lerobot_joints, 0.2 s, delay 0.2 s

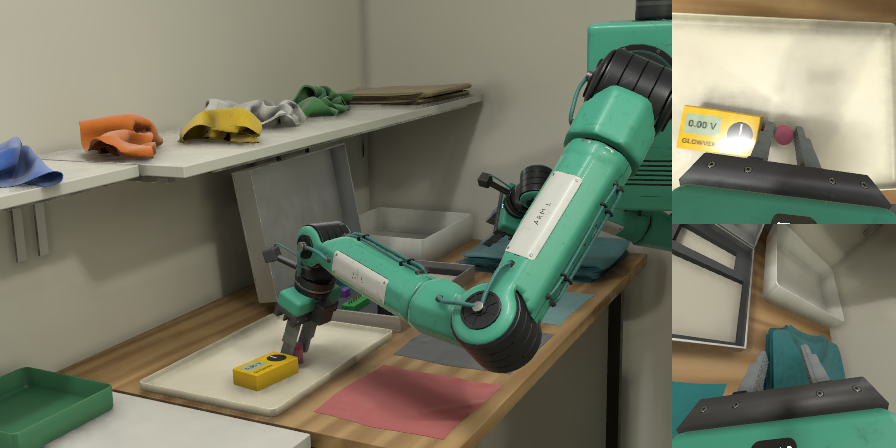R joints -16 24 -18 138 -33 -93 5, 409 -343 107, 59 -55 -59, 1 -73 69, 49. L joints 25 37 -32 100 39 -79 13, 616 276 32, 36 -12 -93, -33 -94 0, 30. Torso joints 677. Base. Camera -29 1687 585, 36 -91 -21, -93 -36 -4
{"right_j1.pos": -15.7, "right_j2.pos": 24.4, "right_j3.pos": -17.8, "right_j4.pos": 138.2, "right_j5.pos": -32.8, "right_j6.pos": -93.2, "right_j7.pos": 4.6, "right_grip.pos": 44, "left_j1.pos": 24.8, "left_j2.pos": 37.1, "left_j3.pos": -31.8, "left_j4.pos": 100.0, "left_j5.pos": 39.5, "left_j6.pos": -79.3, "left_j7.pos": 12.7, "left_grip.pos": 28, "t1.pos": 677.4, "forward.pos": 0.0, "left.pos": 0.0, "turn_left.pos": 0.0}

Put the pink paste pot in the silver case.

{"right_j1.pos": -15.7, "right_j2.pos": 24.4, "right_j3.pos": -17.8, "right_j4.pos": 138.2, "right_j5.pos": -32.8, "right_j6.pos": -93.2, "right_j7.pos": 4.6, "right_grip.pos": 44, "left_j1.pos": 24.9, "left_j2.pos": 37.0, "left_j3.pos": -31.8, "left_j4.pos": 99.8, "left_j5.pos": 39.6, "left_j6.pos": -79.5, "left_j7.pos": 12.6, "left_grip.pos": 19, "t1.pos": 677.4, "forward.pos": 0.0, "left.pos": 0.0, "turn_left.pos": 0.0}
